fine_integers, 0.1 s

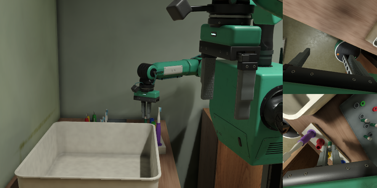R 306 -479 153, 0 0 -100, 77 -64 0, 12. L 431 488 474, 0 0 -100, 0 -100 0, 110. Base. Camera 685 968 606, -23 -95 -23, -97 23 2
30551,-47888,15276,28369,13402,2,1212,43119,48792,47416,31410,13,-40,11000,0,0,0

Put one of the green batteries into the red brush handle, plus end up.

26695,-46709,15728,28886,12283,-147,836,43127,48808,47421,31409,13,-21,11000,-13,4,4
